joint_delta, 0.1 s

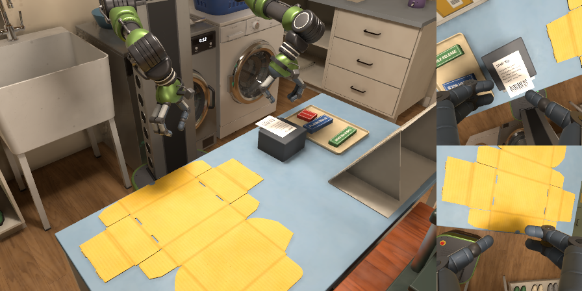R joints 7 7 85 27 -96 54, 545 -238 164, 31 -13 -94, 41 -87 26, 47, tips 0 -32 132, 12 31 133, -12 31 133. L joints -2 16 73 39 -94 74, 562 130 165, 10 -1 -99, -29 -96 -2, 46, tips 0 32 131, 12 -31 132, -12 -31 132. Torso joints 845. Base. Camera 1337 -549 737, -70 40 -59, 50 86 -1

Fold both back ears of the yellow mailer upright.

R480595379611542676498t500501498i500499498m500499498 L547571403548552608499t500499498i500501498m500501498 B500500500
